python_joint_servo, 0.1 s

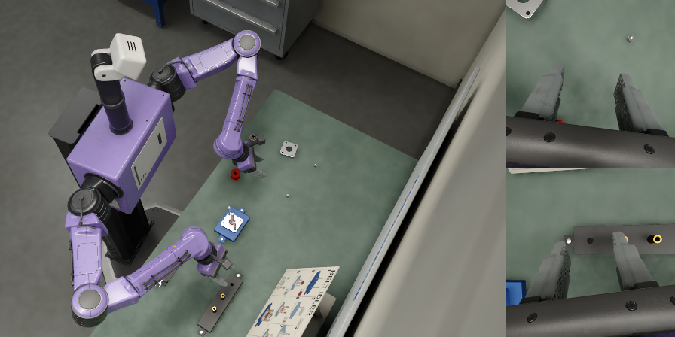R joints 101 63 68 131 35 81 53, 477 -203 131, 47 1 -88, -1 -100 -1, 48. L joints 111 51 53 138 22 100 91, 426 212 117, 48 28 -83, 49 -87 0, 57. Torso joints 813. Base. Camera 706 -690 1775, -16 47 -87, 92 38 4
right.servo_j([1.767, 1.105, 1.186, 2.286, 0.609, 1.407, 0.928])
right.gripper.move(0.048)
left.servo_j([1.941, 0.891, 0.925, 2.409, 0.388, 1.743, 1.586])
left.gripper.move(0.057)
torso.move(0.813)
base.move(0.000, 0.000, 0.000)

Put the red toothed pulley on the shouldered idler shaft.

right.servo_j([1.752, 1.160, 1.156, 2.224, 0.603, 1.391, 0.934])
left.servo_j([1.897, 0.792, 0.938, 2.419, 0.378, 1.909, 1.771])
left.gripper.move(0.059)
